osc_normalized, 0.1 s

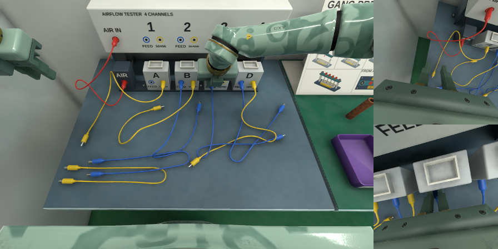R 587 -85 58, 34 1 -94, 0 -100 -1, 12. L 468 338 213, 34 0 -94, -1 -100 0, 26. Base. Head 0 59. Camera 154 0 507, 51 0 -86, 0 -100 0

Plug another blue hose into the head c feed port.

[0.000, 0.000, 0.000, 0.000, 0.000, 0.000, 1.00, 0.000, 0.000, 0.000, 0.000, 0.000, 0.000, 0.53, 0.000, 0.000, 0.000, 0.000, 0.000]
